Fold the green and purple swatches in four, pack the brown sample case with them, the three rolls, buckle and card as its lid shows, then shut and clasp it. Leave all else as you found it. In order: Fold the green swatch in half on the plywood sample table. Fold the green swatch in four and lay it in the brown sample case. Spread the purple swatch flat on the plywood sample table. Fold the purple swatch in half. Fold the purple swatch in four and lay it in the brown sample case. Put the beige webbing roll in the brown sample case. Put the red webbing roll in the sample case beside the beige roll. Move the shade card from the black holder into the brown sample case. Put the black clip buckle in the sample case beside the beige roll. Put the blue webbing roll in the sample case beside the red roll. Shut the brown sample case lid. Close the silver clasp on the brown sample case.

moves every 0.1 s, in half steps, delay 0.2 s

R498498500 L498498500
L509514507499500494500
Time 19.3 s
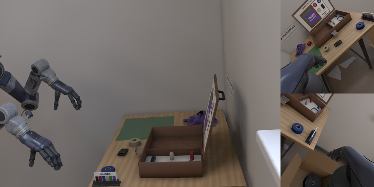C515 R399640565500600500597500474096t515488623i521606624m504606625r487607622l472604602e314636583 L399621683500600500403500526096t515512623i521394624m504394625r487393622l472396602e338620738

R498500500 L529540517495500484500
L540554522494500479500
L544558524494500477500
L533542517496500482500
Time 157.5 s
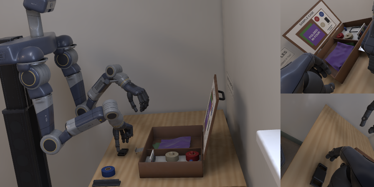C515 R465663647500600500529500596080t515499624i524594625m507594625r490540566l479539559e391642626 L487632684513599489422517560021t515471624i521435625m504436625r488435621l473433609e413641731

Rt500508500i499497500m500497500r500500499
R498502500t501510500i499496500m500497500r500500497l500501498
Rt501511500i499494500m499495500
Rt501511500i500493500m499494500r500500497l501500497
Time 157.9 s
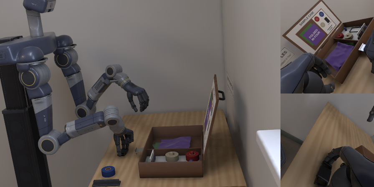C515 R464668647500600500528500596064t515507624i524586625m507586625r490540566l479539559e389642627 L487632684513599489422517560021t515471624i521435625m504436625r488435621l473433609e413640731

Rt501513499r500500497l501500498
Rt501514499i500492500m500494499r500500497l501500498
Rt501515499m500493499r500500497l500500498
hold
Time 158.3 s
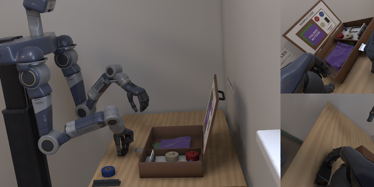C515 R464668647500600500528500596062t515508624i524585625m506585625r490540562l479539556e389642627 L487632684513599489422517560021t515471624i521435625m504436625r488435621l473433609e413641731

R498496500t501516499i499491500r500500497l500500498
R498476500
R498458500
R498466500r500501499l500501499
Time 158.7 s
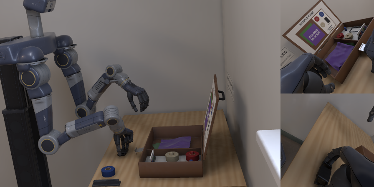C515 R464668647499600500528500596061t515509624i524584625m506585625r491540559l479539553e389642627 L487632684513599489422517560021t515471624i521435625m504436625r488435621l473433609e413641731

hold
hold
Rr499501499l500501499
R502494498500502500500
R520468482500520500500
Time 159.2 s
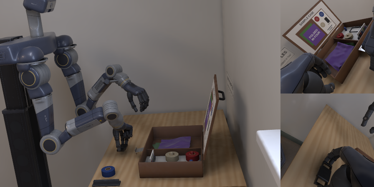C515 R464662647500600500528500596061t515509624i524584626m506585625r491540558l479540552e392642626 L487632684513599489422517560021t515471624i521435625m504436625r488435621l473433609e413641731

R537442463500538498500r500501499l500501499
R546432454500546500500
R550434450500548500500
R559446441498548500500
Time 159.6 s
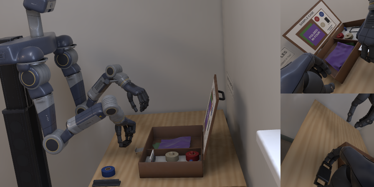C515 R472652640500600500550500587061t515509624i524584626m506585625r490542556l478542551e398641625 L487632684513599489422517560021t515471624i521435625m504436625r488435621l473433609e413641731

R568462434498548500500t500516499r500501500
R577474426500548500500
R581480423500548498500
R581480421498548498500
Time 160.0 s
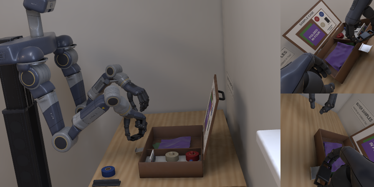C515 R484644628500600500575500566061t514509624i524584626m506585625r490542556l478542551e406639622 L487632684513599489422517560021t515471624i521435625m504436625r488435621l473433609e413641731

R579482420498548500500t501495501i501501500m500499501r500498510l501497509
R579484422498548498500t500491501i501503500
R563488439498538498500
R529494470498518498500l500500502
